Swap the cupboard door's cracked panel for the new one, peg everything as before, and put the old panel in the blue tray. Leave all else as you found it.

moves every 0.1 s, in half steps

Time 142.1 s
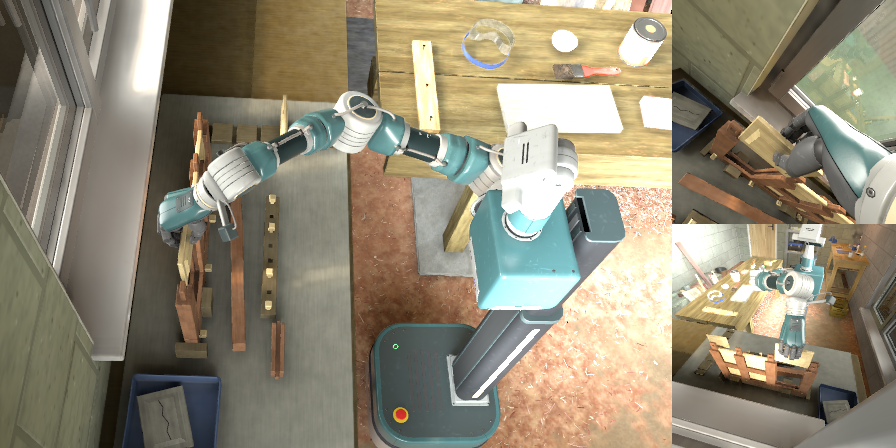C559 R463806420501600500401501486013t515532624i521560626m504558625r487556622l473561610e545783478

R502506498
R504508497
R504510499
R504514499
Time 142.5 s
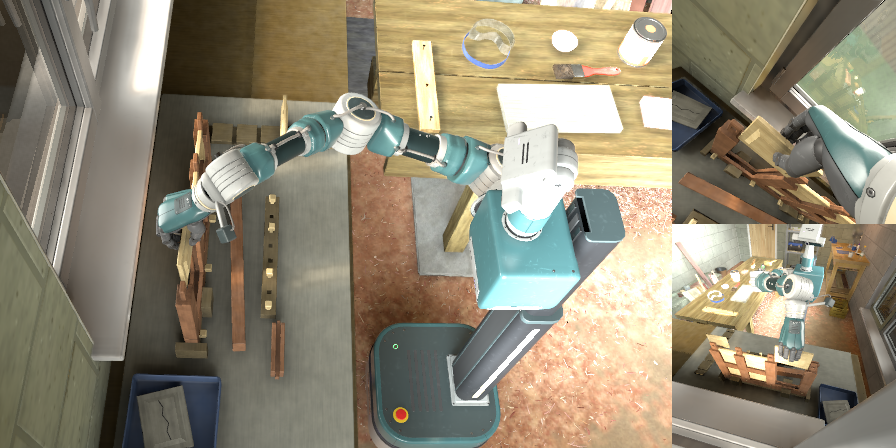C559 R463808420502600500401502486013t515532624i521560626m504558625r487556622l473561610e544784478

R504516497
R504512497
R504506497
hold
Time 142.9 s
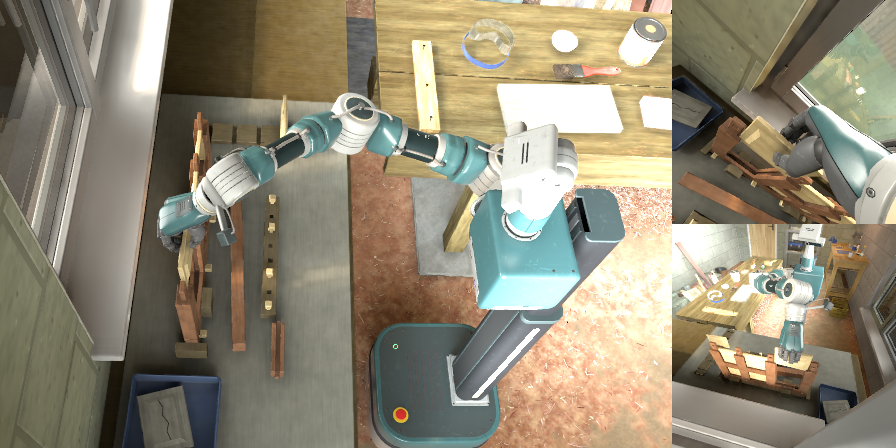C559 R463811420502600500401502486013t515532624i521560626m504558625r487556622l473561610e544785479

hold
hold
R504516497
R504538497
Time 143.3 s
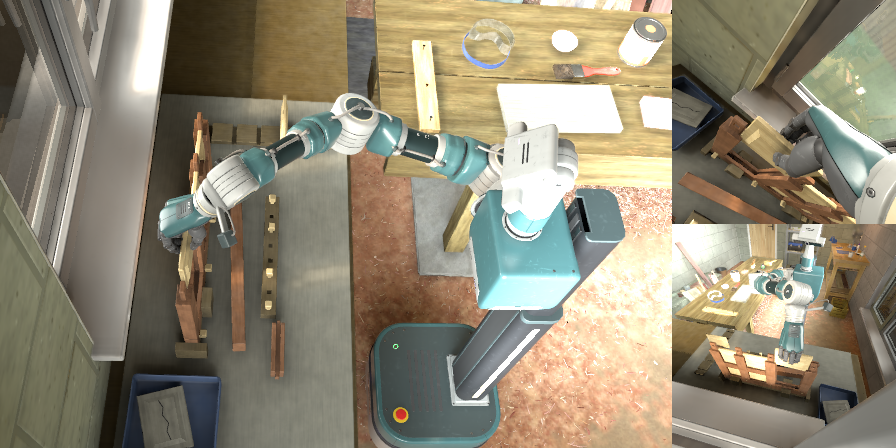C559 R463814419502600500401502486013t515532624i521560626m504558625r487556622l473561610e544786479

R502562500
R502574500e495536519
R502582500e495536517
R504582497e497538515
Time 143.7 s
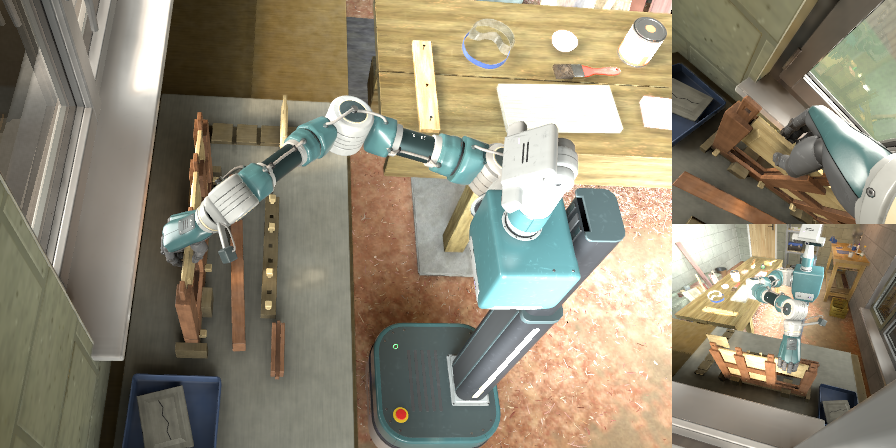C559 R463830420502600500401502486013t515532624i521560626m504558625r487556622l473561610e543793483

R504584497
R504584499
R504582499
R502578500
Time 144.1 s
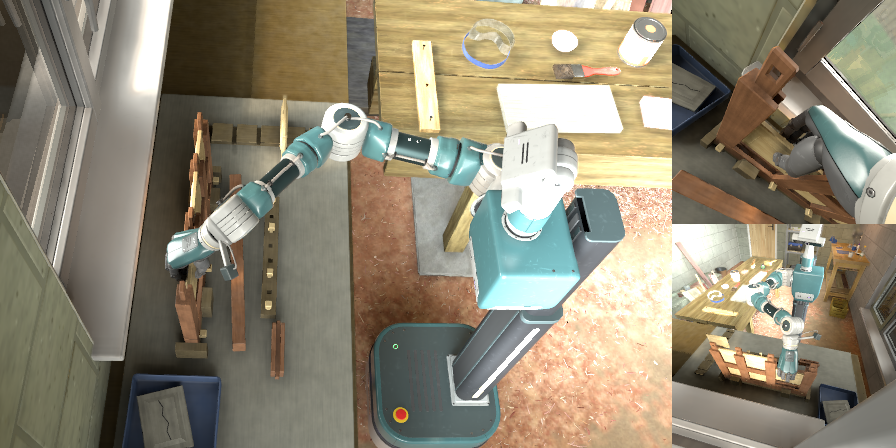C559 R463848420502600500401502486013t515532624i521560626m504558625r487556622l473561610e542802486

R502566498
R504550497e500524500
R504534497e500514498
R502522500e500512498
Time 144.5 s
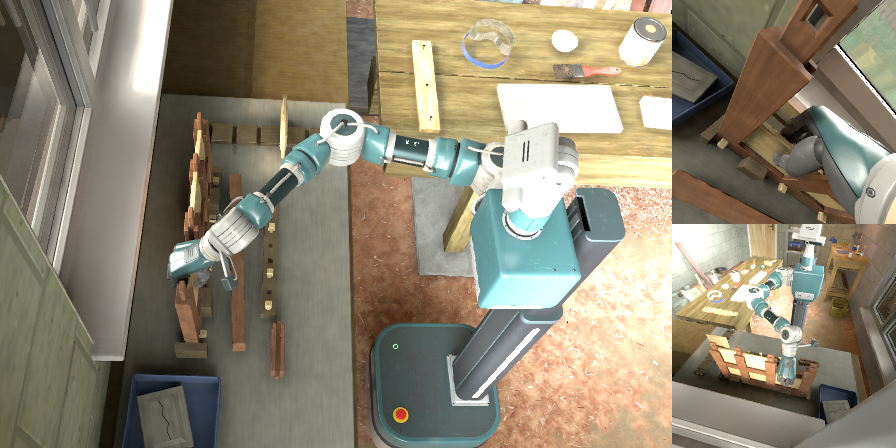C559 R463858420502600500401502486013t515532624i521560626m504558625r487556622l473561610e542808487

R504516499e500512500
R504510497e500506498
R504504497
hold
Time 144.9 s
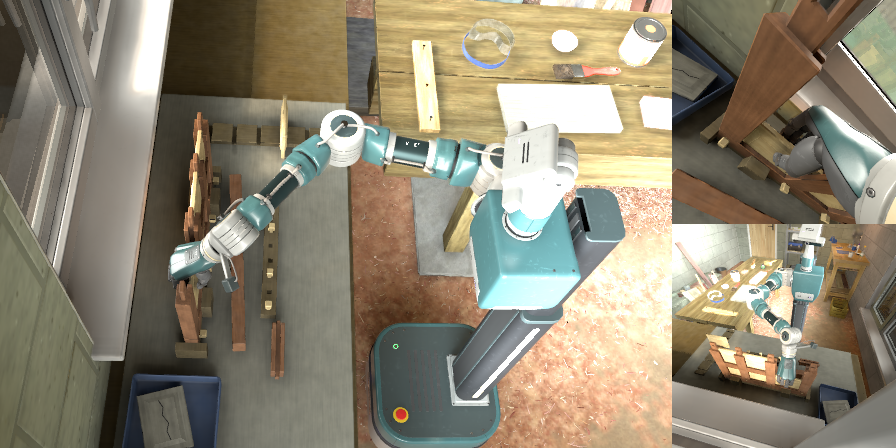C559 R463860420502600500401502486013t515532624i521560626m504558625r487556622l473561610e542809487

hold
Rt500516495i500492498m500495498r500498499
R502502498t500506498i500497499m500498499r500499500
Rt500499500i500501500m500501500r500501500
R504502497t500499500i500501500m500501500r500501500l500502500
Rt500499500i500502500m500502500r500502500l500503500
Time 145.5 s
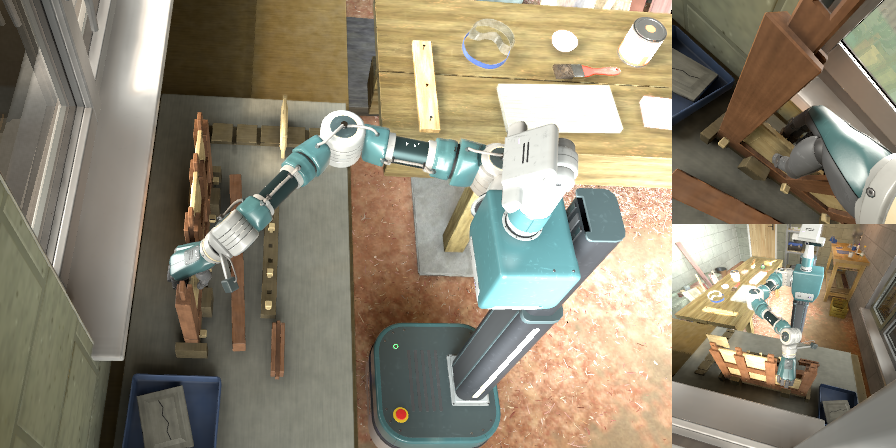C559 R463860420502600500401502486017t515529624i521562626m504560626r487557622l473562610e542809486

Rt500498500i500503500m500503500r500503500l500504500
Rt500495500i500506500m500507500r500507500l500507500
R502494498t500490500i500510500m500512500r500513499l501509500
R501480496t500487500i500514500m500512500r500516500l500512500
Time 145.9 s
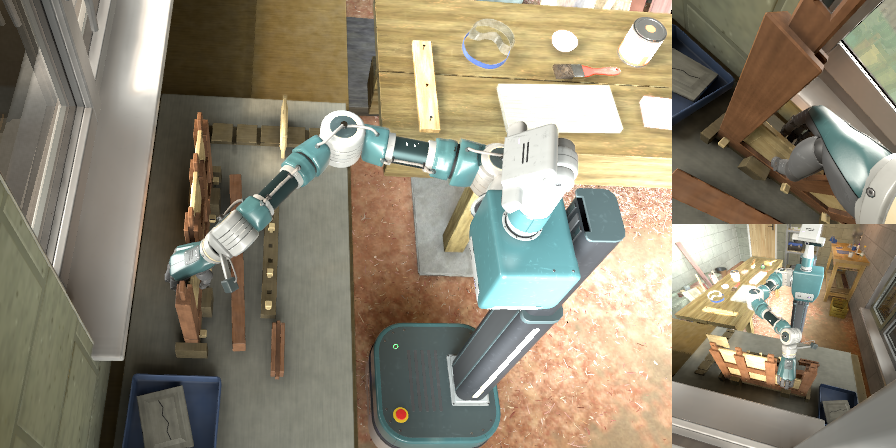C559 R463860420502600500401502486033t514522624i521570626m504569625r487567622l473571610e542809486

R505462493t500488500i500513500m500513500r501512500l500513500
R513448492t501493500m500509500r500511500l499510499
R525444491i500503499
R558458495
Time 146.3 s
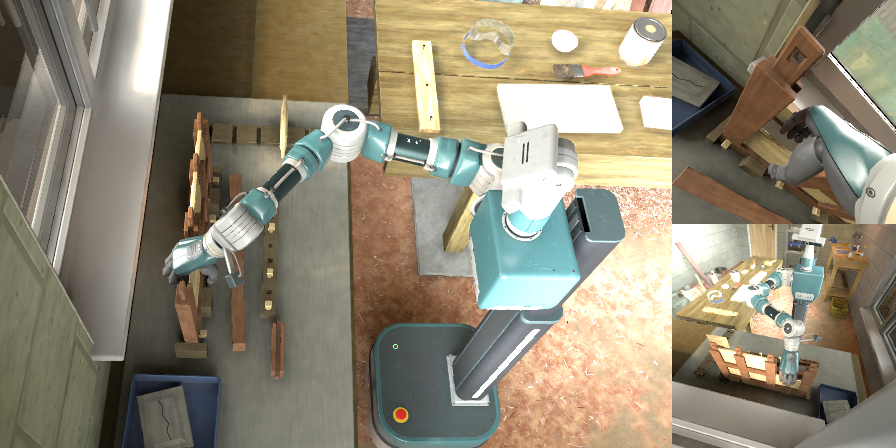C559 R467850418502600500401502486052t515513624i521580625m504580626r487581622l472582609e542804487

R595478497l500501500e513478550
R618500488
R623516471
R610540447500498500500
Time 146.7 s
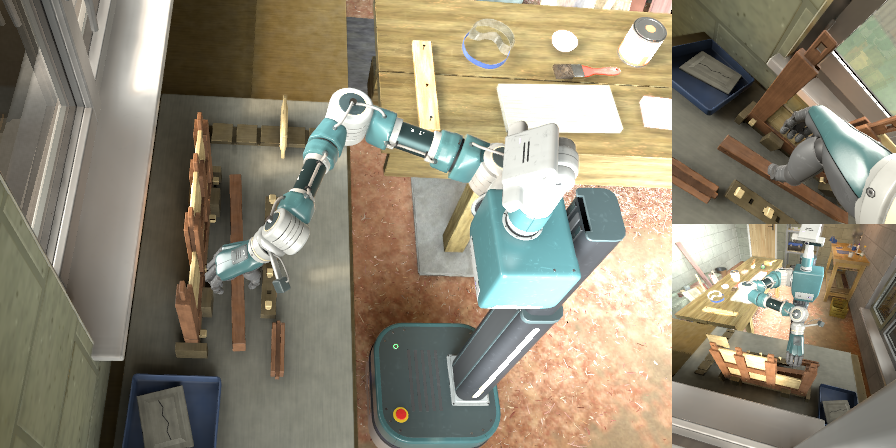C559 R490850415501600500401501486053t515513624i521580625m504580625r487581622l472583609e544802496

R594562427e489520463
R586574417502500500500e483528442
R581574420e484536436
R564576439
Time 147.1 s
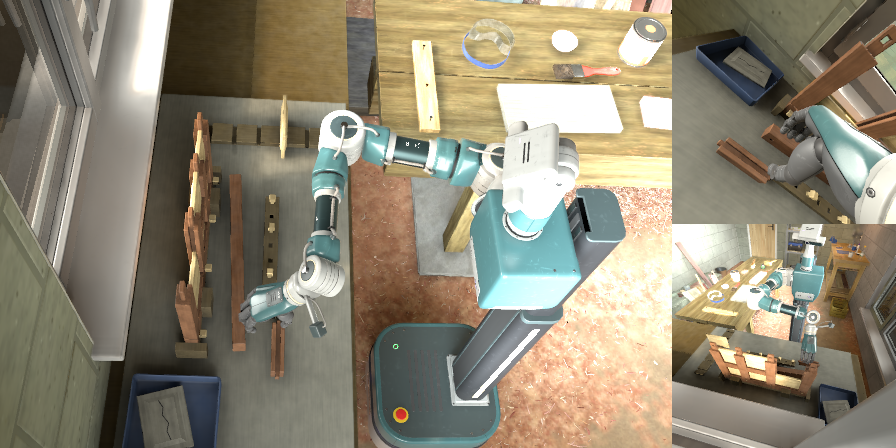C559 R508866398501600501401501485052t515513624i521580625m504580625r487581622l472583609e541807486

R544582461500500500500
R521566480
R509548492
R504530497
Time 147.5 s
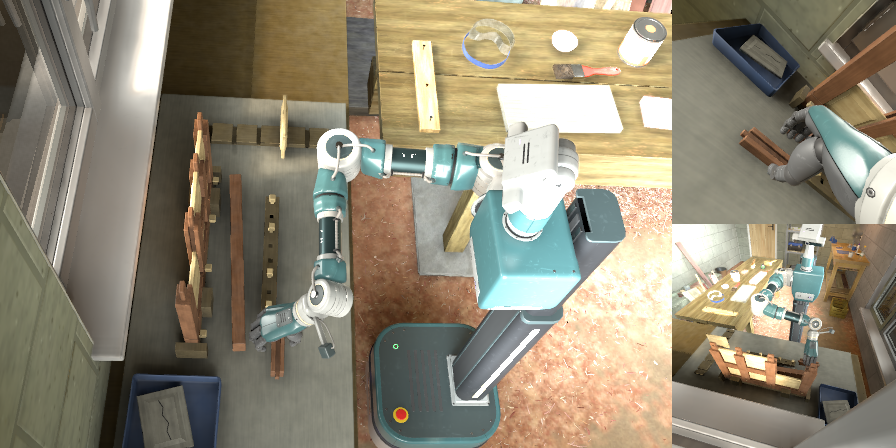C559 R512879395501600501401501486052t515513624i521580625m504580625r487581622l473583609e541816480

R502516500
R502506500
hold
R502500498
Re499496496
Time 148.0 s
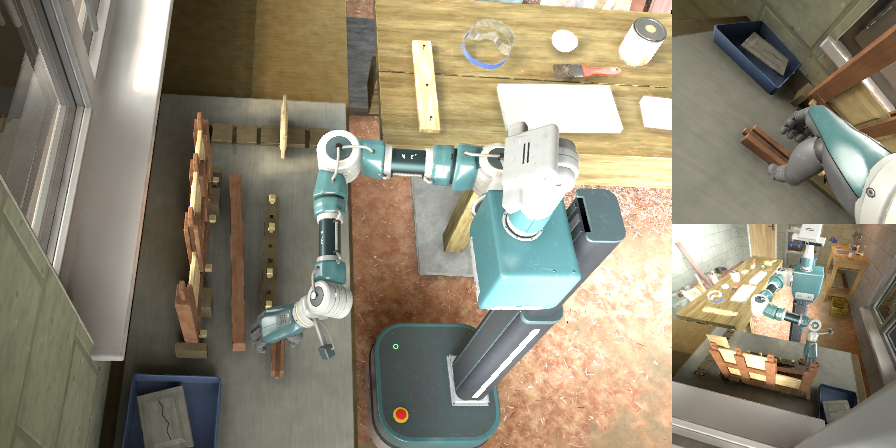C559 R512880395501600501401501485052t515513624i521580625m504580625r487581622l472583609e541818480

hold
hold
hold
R502512500t500505500i500495500m500495500r500495500l500494500
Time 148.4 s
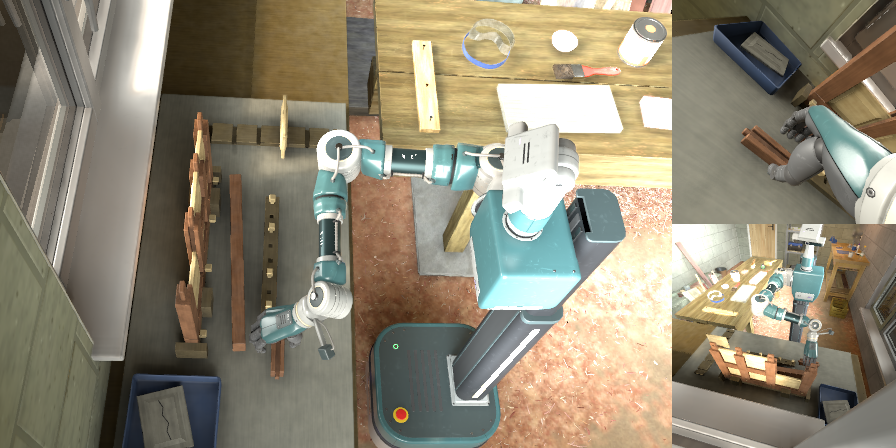C559 R512880395501600501401501485052t515513624i521580625m504580625r487581622l472583609e541817480

R502526502
R502530502t500505500m500495500r500495500l500494500
R502524500t499504500i500496500m500495500r500495500l500494500
R502516500498500502500t499504500i500496500m500495500r500495500l500495500
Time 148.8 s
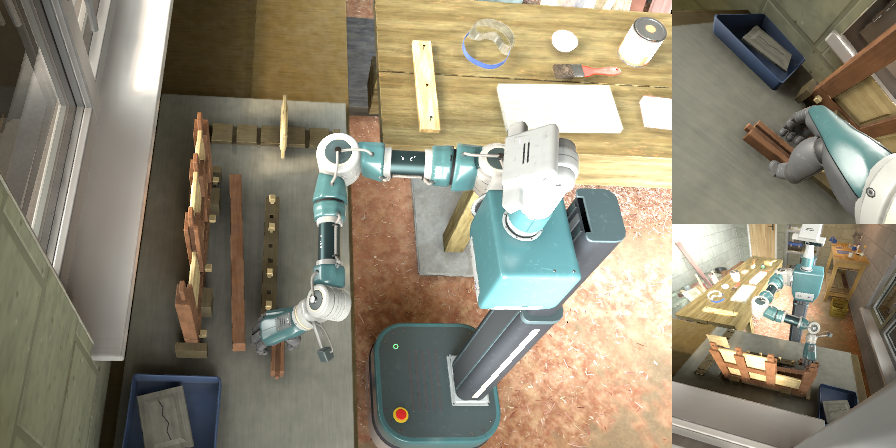C559 R512885395501600501401501486041t515518624i521575625m504574625r487575622l473575609e541820480

R504510499t500504500i500496500m500495500r500495500l500495500
R502504500t500504500i500496500m500495500r500495500l500495500
Rt500504500i500496500m500495500r500495500l500495500
Rt500505500i500496500m500494500r500495500l500495500
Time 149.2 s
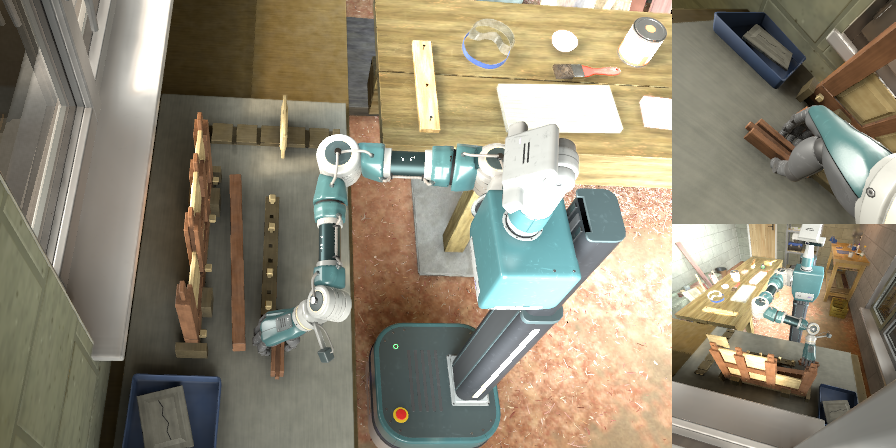C559 R512887395500600500401500486031t515523625i521569625m504567626r487568622l473569609e542821481

Rt500505500i500496500m500494500r500495500l500495500
Rt500500499i500496501m500499500r500494500l500495500
Rt500506499i500498500m500498499l500497500
Rt501519495i500494498m501495498
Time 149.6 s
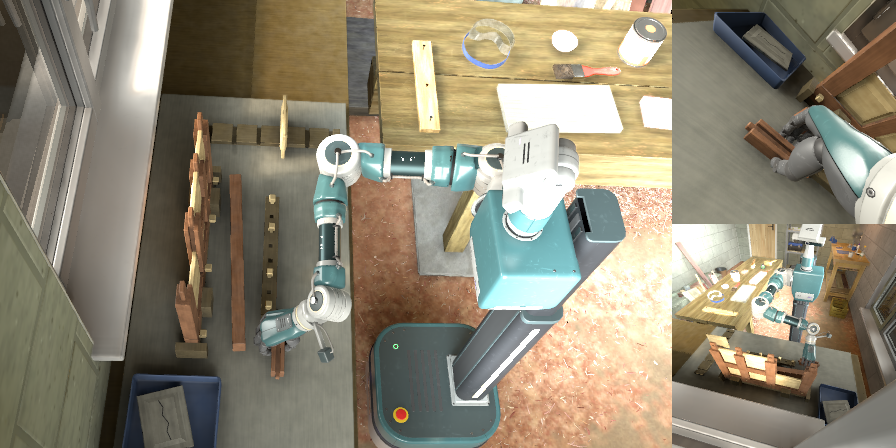C559 R512887395500600500401500486028t515523624i521567626m504565626r487562622l473563609e542821481

Rt503529491i500489496m501493497r501496499
Rt503530489i500486495m501492496r501495498
Rt502530489i500484495m500490496r501494498l500499500
R504496497t501529490r500495498
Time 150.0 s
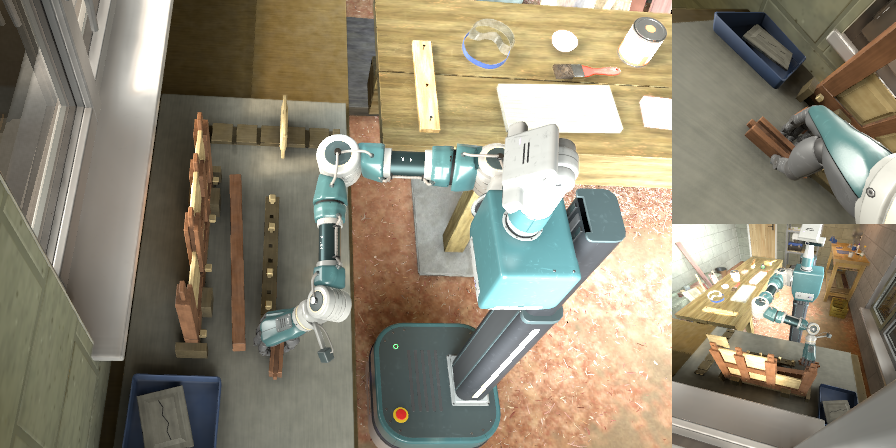C559 R512887395500600500401500486024t517527624i521567625m504565625r488562622l473563609e542821481

R504478497i499484495e498484498
R502458500e496470503
R500438502
R501420506
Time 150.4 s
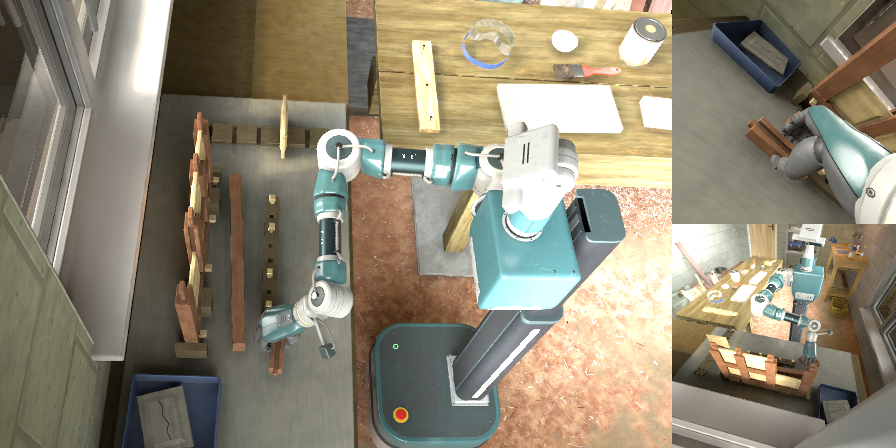C559 R511879396500600500401500486024t517527624i521567625m504564625r487561621l473562609e541816481

R504394509
R501374514
R493360520t500529489e506422523
R484358523e510418522
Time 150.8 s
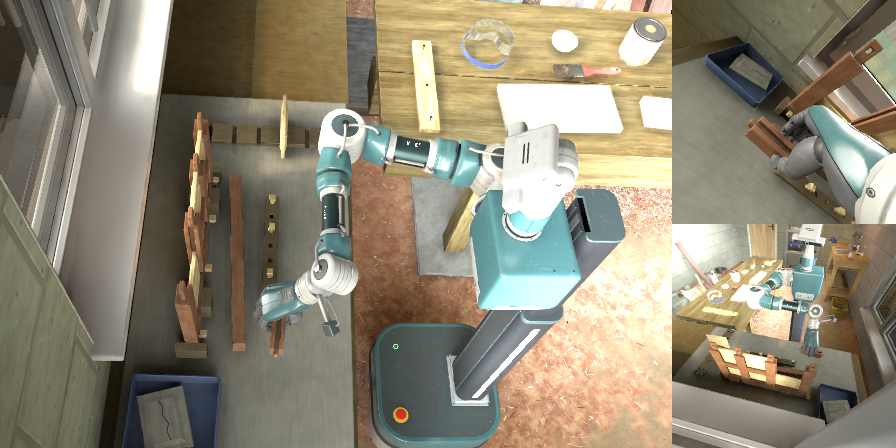C559 R511854399500600500401500486024t517527624i521567625m504564625r487561621l473562609e542803486

R463362531502500500500e515426524
R444372539
R425384546
R411396549t499529490
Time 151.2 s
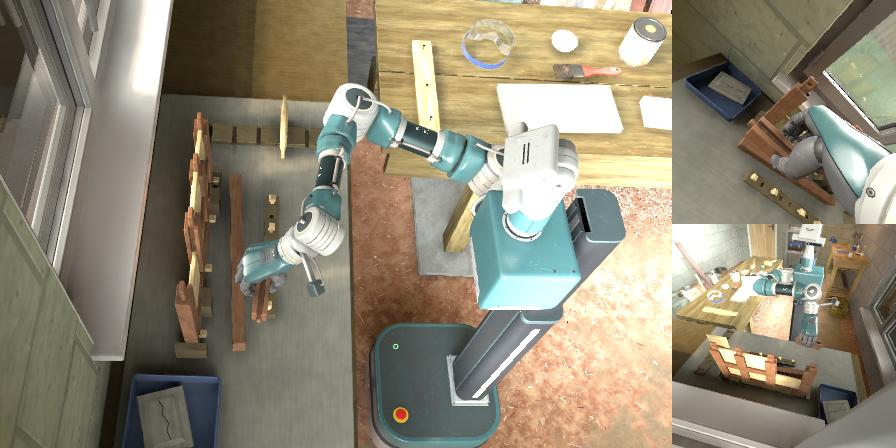C559 R502829406500600500401500485024t517527624i521567625m504564625r487561621l473562609e545790491

R399410549
R393422548e504476487
R393450538498502502500e497486472
R402476529e493494463
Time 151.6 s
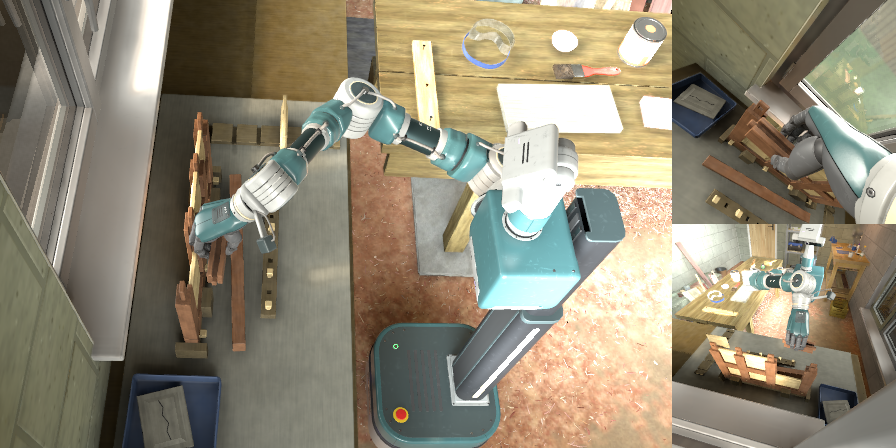C559 R477810418501600500401501486024t516527624i521567625m504564625r487561621l473562609e545785488

R426498516e491506463
R450504507t498529489
R472506501
R484504501
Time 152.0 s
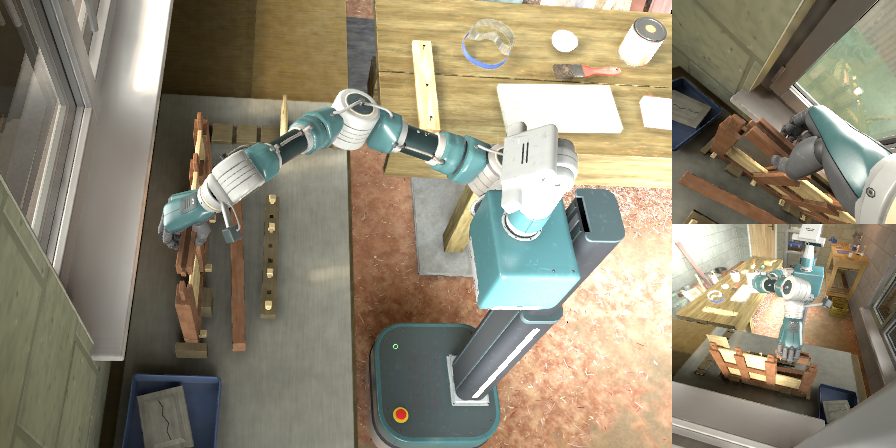C559 R464810421501600499401500486024t515527624i521567625m504564625r487562622l473562609e544786482

hold
hold
hold
Rl500504500
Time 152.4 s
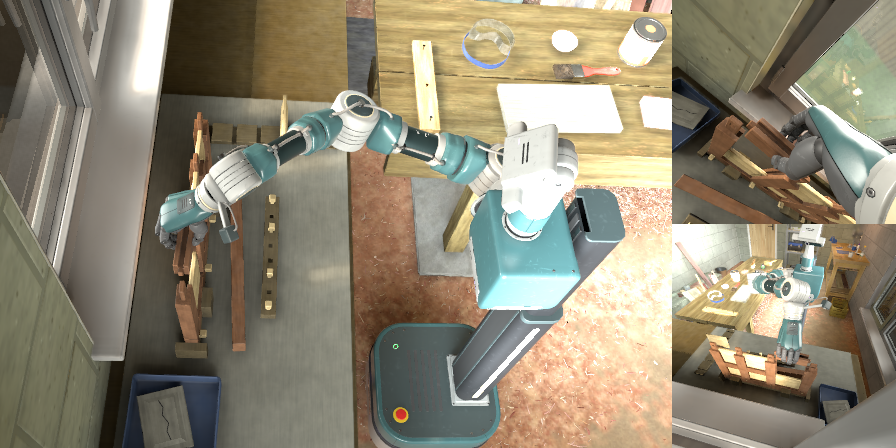C559 R463810421500600499401500486024t515527624i521567625m504564625r487562622l473562609e544786481

hold
hold
hold
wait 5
R503500495502496498500
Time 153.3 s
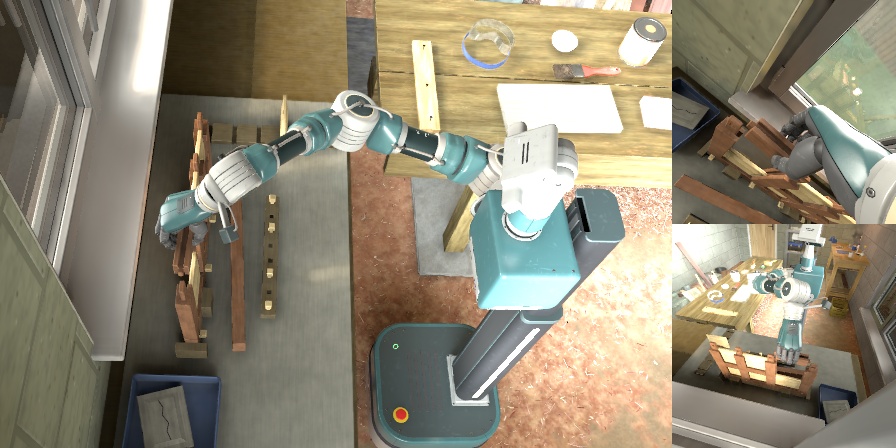C559 R463811421500600500401500486024t515527624i521567625m504564625r487562622l473566609e544786481

R503500495502494498500
R503504495
R504508497
R504512499
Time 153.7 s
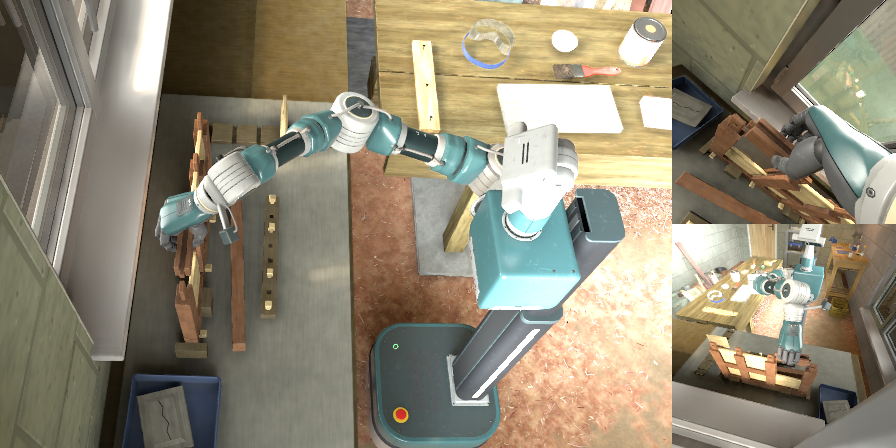C559 R463812420501600500401501484024t515527624i521567625m504564625r487562622l473566609e544787481

R502514498
R502522498
R504528497
R504528499
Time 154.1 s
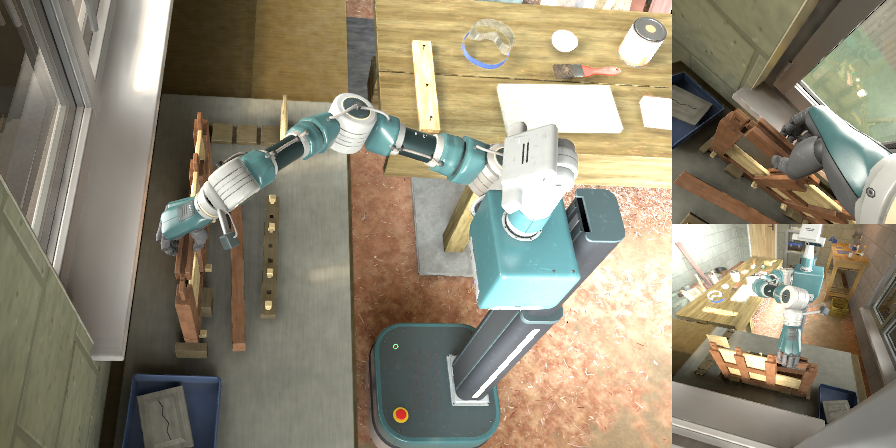C559 R463817420501600500401501484024t515527624i521567625m504564625r487562622l473566609e543789482

R504526499
R504522497
R504516497
R502512498
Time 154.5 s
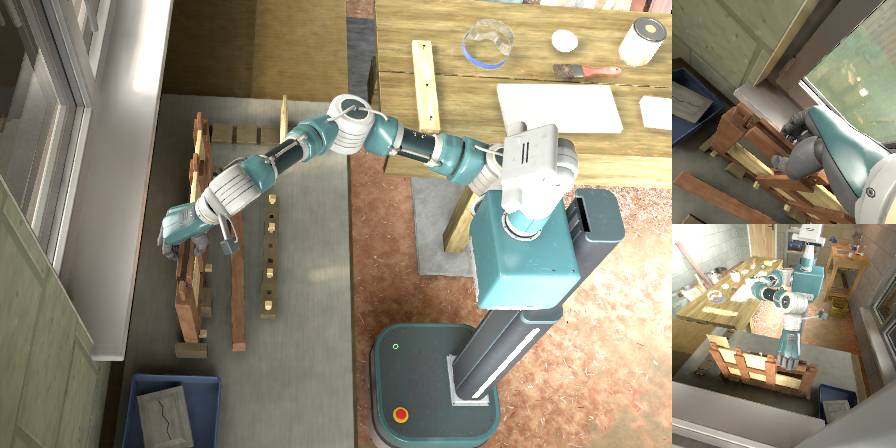C559 R463822421501600500401501484024t515527624i521567625m504564625r487562622l473566609e543792484

R502514498
R504516497
R504516497
R504518497
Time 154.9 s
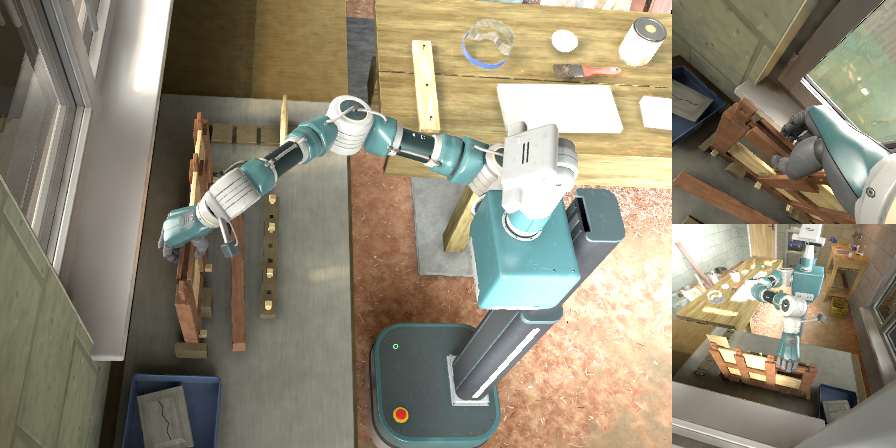C559 R463825421501600500401501484024t515527624i521567625m504564625r487562622l473566609e543794484

R504518497e498506500
R502512498e500502500
R502506500
hold
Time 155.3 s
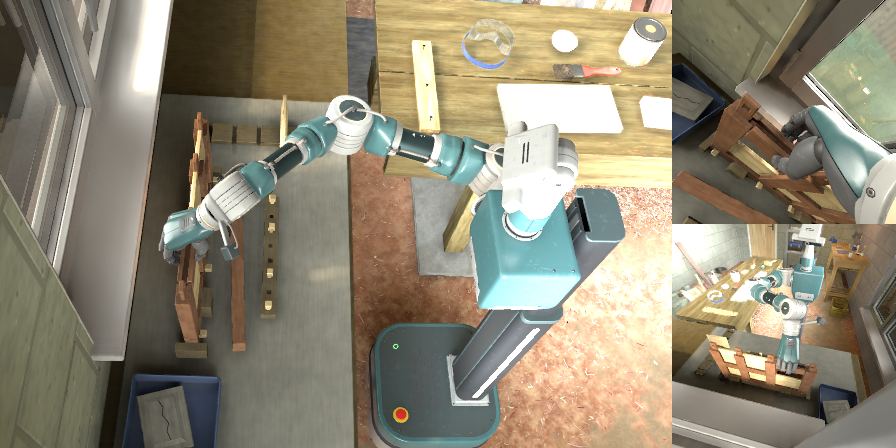C559 R463827421501600500401501484024t515527624i521567625m504565625r487562622l473566609e543794485

hold
hold
R504516497
R504536497
R504550497
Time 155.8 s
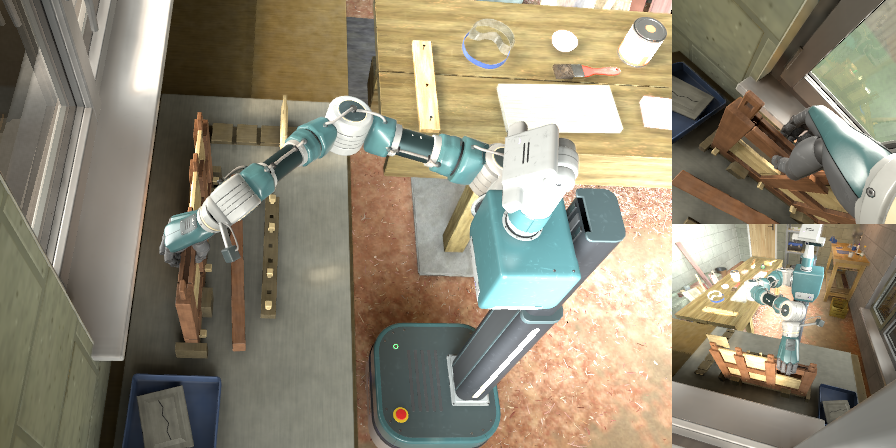C559 R463831421501600500401501484024t515527624i521567625m504565625r487562622l473566609e542796486

R502556498
R504558497
R504556497
R504550497e498520502
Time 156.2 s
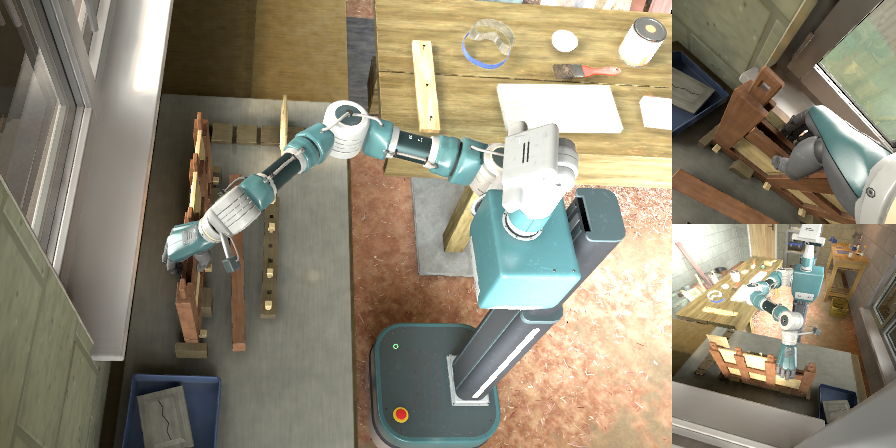C559 R463842421501600500401501484024t515527624i521567625m504564625r487562622l473566609e542802487

R504542497
R504534497
R504528497
R503522495
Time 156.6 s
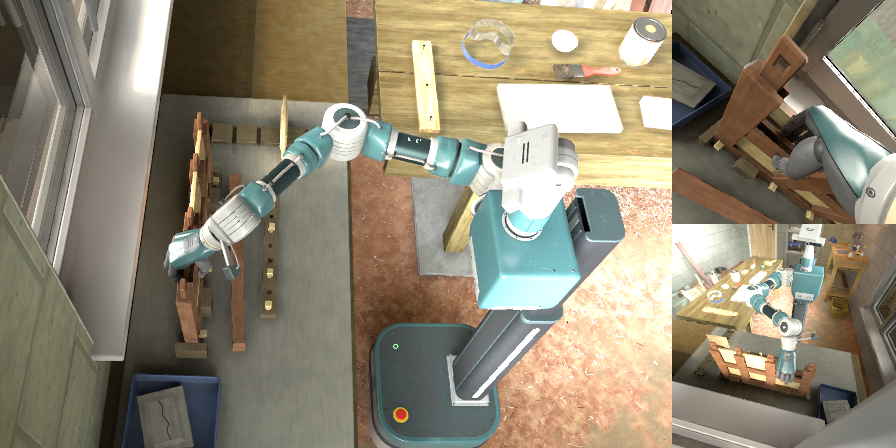C559 R463849421501600500401501484024t515527624i521567625m504565625r487562622l473566609e542805488

R503514495
R504512497
hold
hold
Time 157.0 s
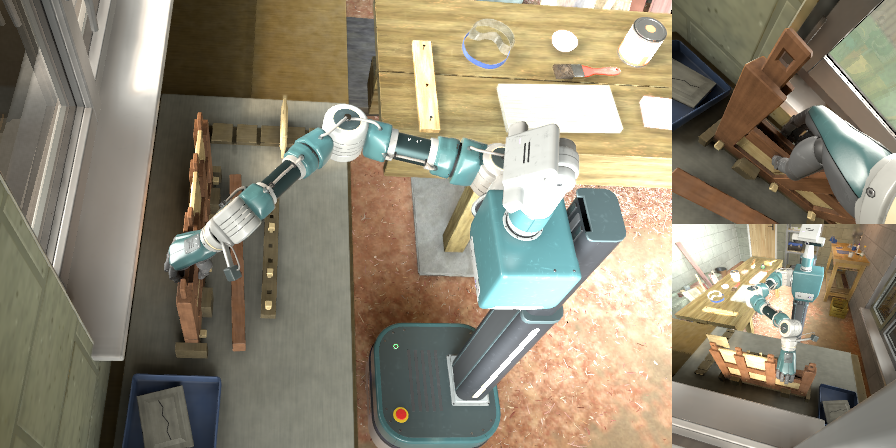C559 R463850421500600500401500484024t515527624i520567625m504564625r487562622l473566609e542806488

R504510497t499515496i500492498m500495498r500497499
Rt500501500i500500501m500500501r500500501
Rt500499500i500501500m500501500r500501500l500501500
R504508497t500499500i500502500m500502500r500502500l500502500
Rt500499499i500502499m500502499r500502499l500503500
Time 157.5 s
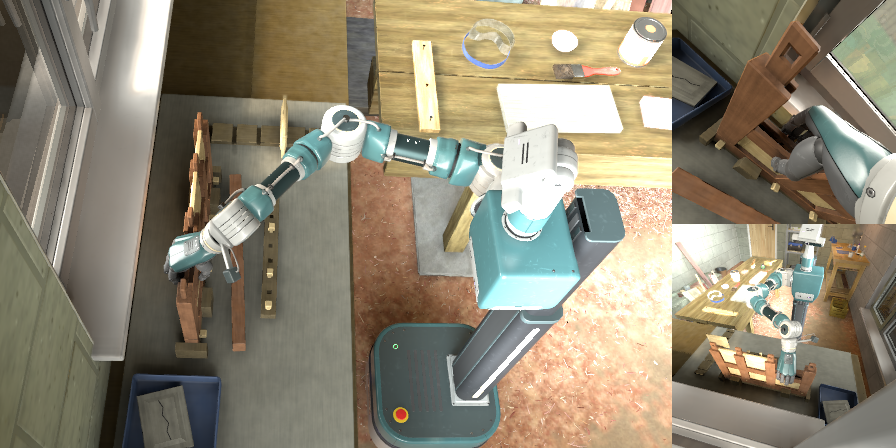C559 R463851421501600500401501484029t514524625i520569625m503566626r487564622l473567609e542806488

Rt500498500i500503500m500503500r500503500l500504500
R502498498500500500500t500492500i500508500m500509500r500510500l500510500
R502494498i500508500m500509500r501510500l500510500
R503480495t501495500i500505500r501509500
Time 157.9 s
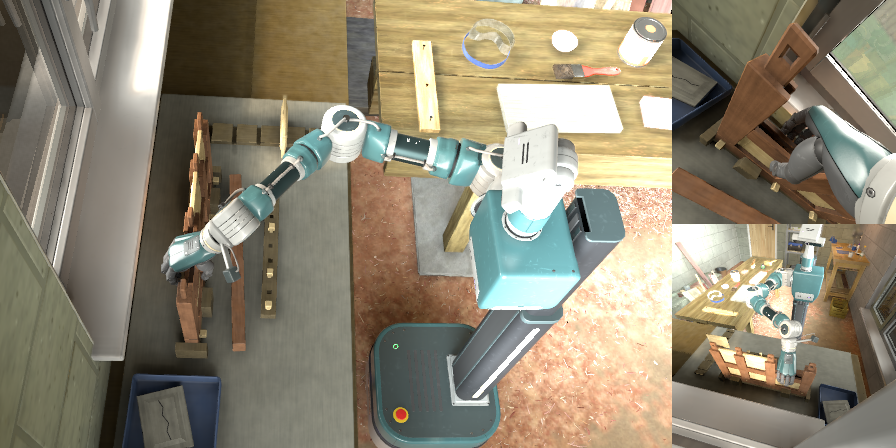C559 R463850421501600500401501484044t514517624i521577625m503575625r487574622l473578609e542806488

R505462493i501500500m501502500
R511448492
R525444491i500499500
R560460495e510474531
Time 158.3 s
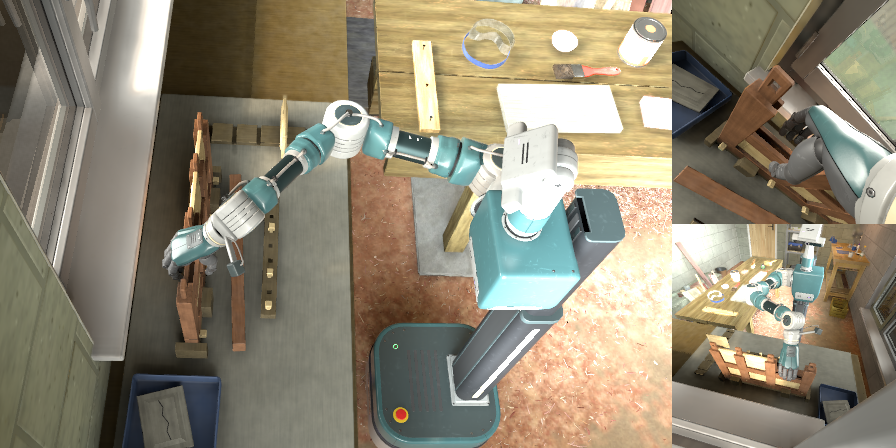C559 R467840419501600500401501484045t515517624i521576625m504576625r488576622l473579609e542802488

R594478503t500501500
R609490528
R602494556
R572502592e546502603
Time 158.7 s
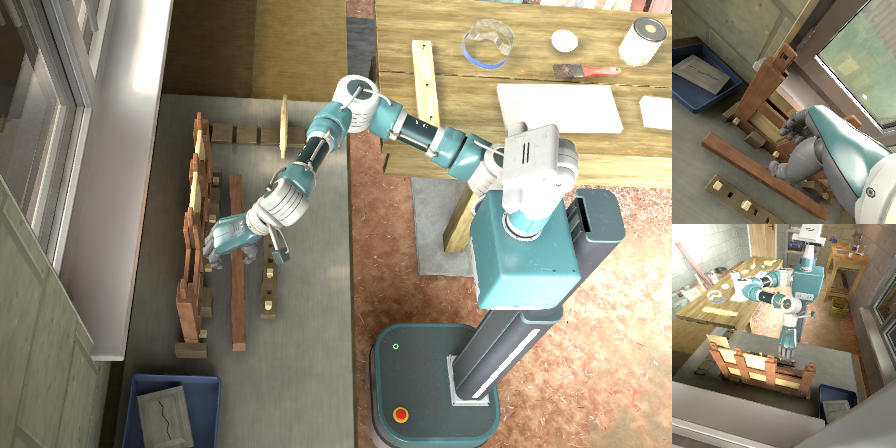C559 R488838428500600500401500484044t515517624i521576625m504576625r488576622l473579609e547799504

R542510618
R527514631
R525514632
R524512630e580516593
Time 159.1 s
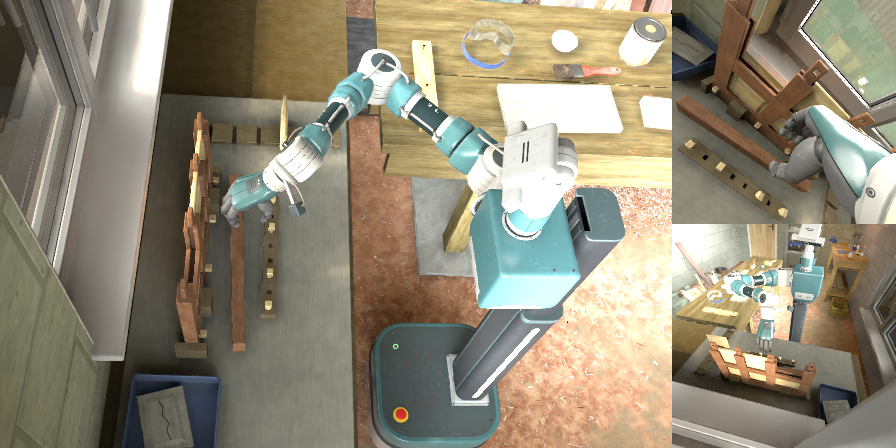C559 R494841456501600500401501484044t515517624i521576625m504576625r488576622l473579609e561803526

R524512630502502500500e585514584
R524512630e587512573
R524514630e589514565
R525512632e594510558
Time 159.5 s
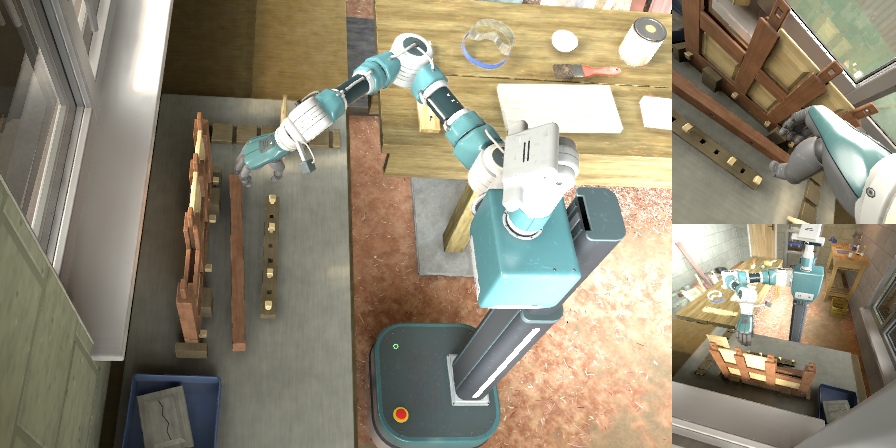C559 R499844484501600500401501485044t515517624i521576625m504576625r488576622l473579609e580805543

R525512632
R524510630
R524512630
R524512630
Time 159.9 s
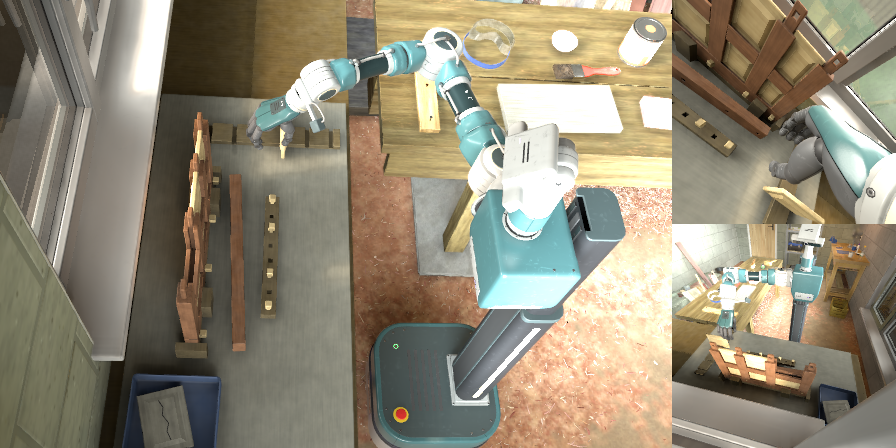C559 R504847513501600500401501485044t515517624i521576625m504576625r488576622l473579609e599808551

R524512630
R524512630
R523516626500502500500
R519534602
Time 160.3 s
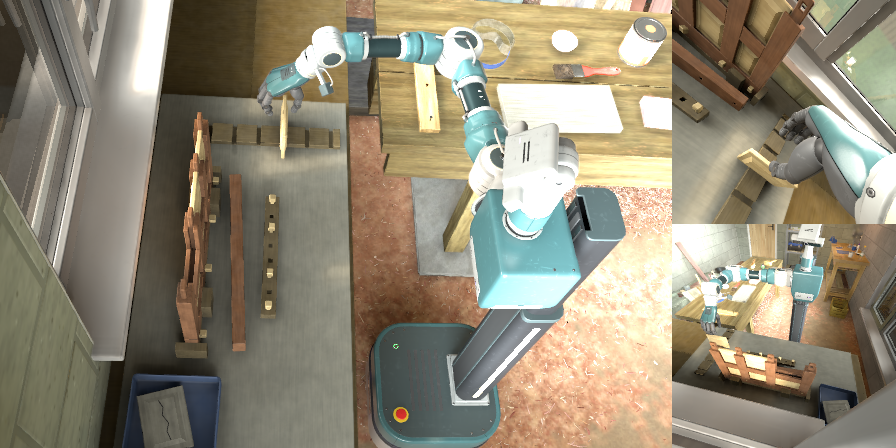C559 R508850540501600500401501486044t515517624i521576625m504576625r488576622l473579609e612809555

R513554571
R509554535
R504542511
R502528500
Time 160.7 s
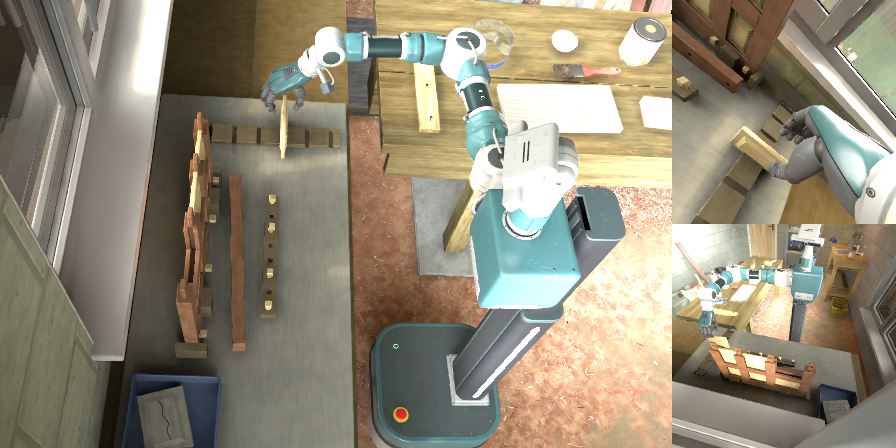C559 R510861548501600500401501485044t515517624i521576625m504576625r488576622l473579609e615810555

R502516498
R504506497
hold
R501498496
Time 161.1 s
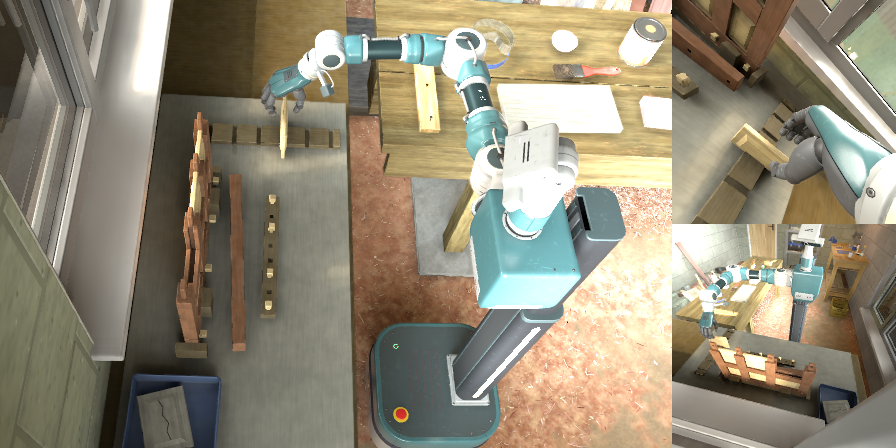C559 R510862548501600500401501485044t515517624i521576625m504576625r488576622l473579609e615810555

hold
R502498498
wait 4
R501498496
hold
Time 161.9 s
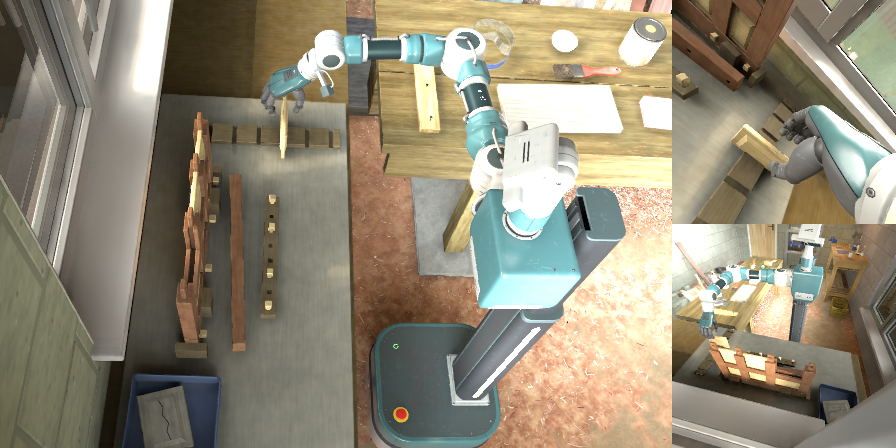C559 R510862548501600500401501486044t515517624i521576625m504576625r488576622l473579609e615810555

hold
R502498498
hold
R502500498t500503500i500498500m500497500r500497500l500497500
R502516498t500505500i500495500m500495500r500495500l500495500
R502536498500500502500m500495500r500495500l500495500
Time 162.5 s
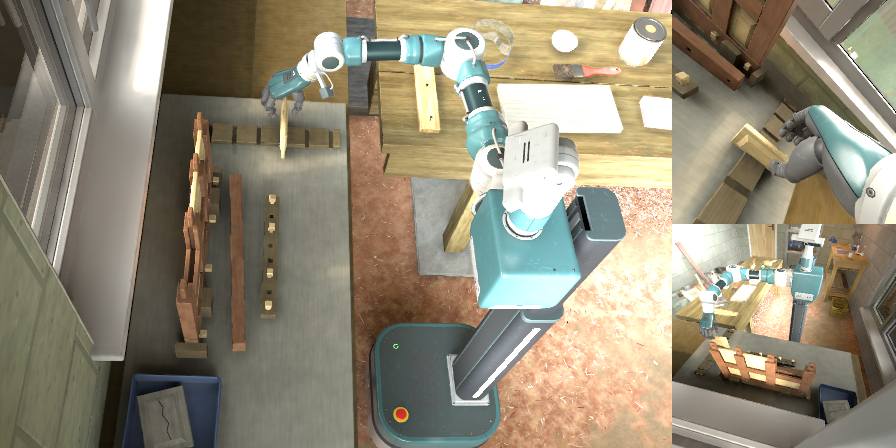C559 R509865547501600500401501485037t515521624i521573625m504573625r488573622l473575609e614810555

R502546498t500504500i500495500m500495500r500495500l500495500
R504544497t500504500i500496500m500495500r500495500l500495500
R502530498t500504500i500496500m500495500r500495500l500495500
R502516498t500504500i500496500m500495500r500495500l500495500
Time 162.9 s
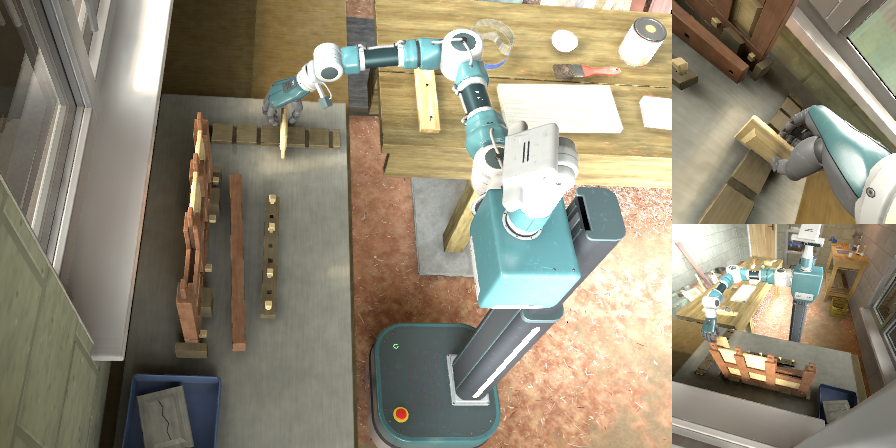C559 R509873547500600500401500485029t515525624i521568625m504567625r488567622l473570609e614811555

R502506498t500504500i500496500m500495500r500495500l500495500
R504502497t500504500i500496500m500495500r500495500l500495500
Rt499505500i500495500m500495500r500495500l500495500
Rt499505500i500495500m500495500r500495500l500495500
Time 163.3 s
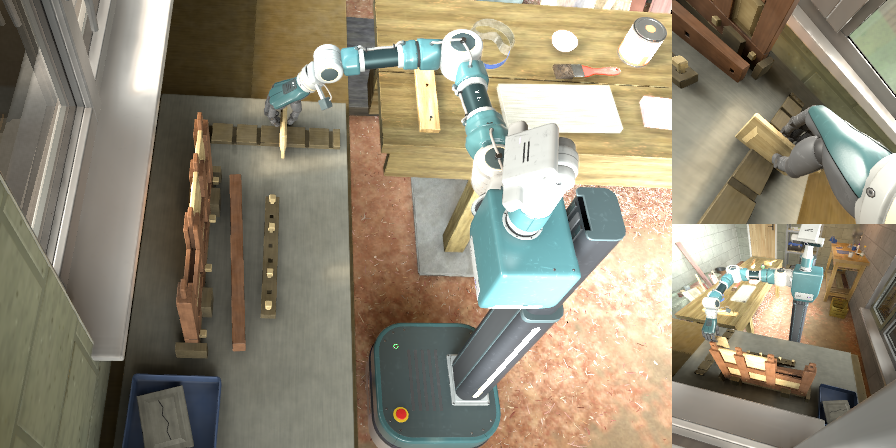C559 R509874547500600500401500485017t515530625i521562625m504560626r488560622l473563609e614811555

Rt500505500i500495500m500495500r500495500l500495500
Rt500502500i500499500m500499500r500495500l500495500
Rt501510497i500496499m500498499
Rt502519493i500492497m500496497
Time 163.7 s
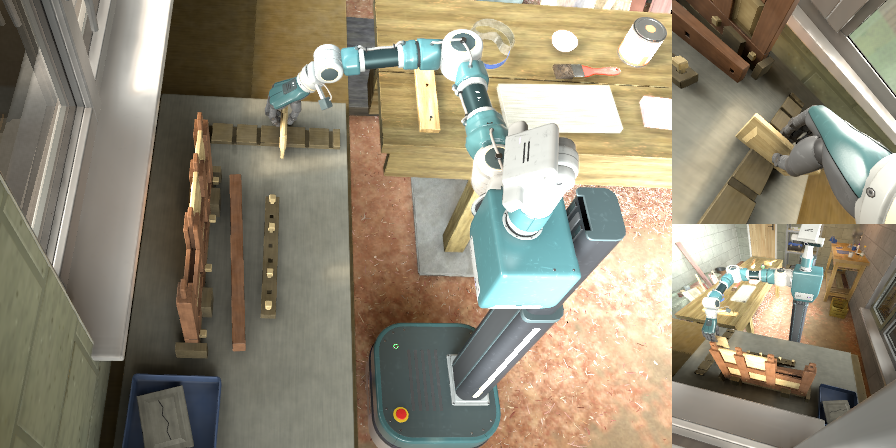C559 R509874547500600500401500485014t515531625i521561626m504559626r488556622l473557609e614811555

Rt502524491i500489496m500494497r500496498
Rm500494497
R502494498i499487495m500492497r500495498l500499500
R502478498r501496498
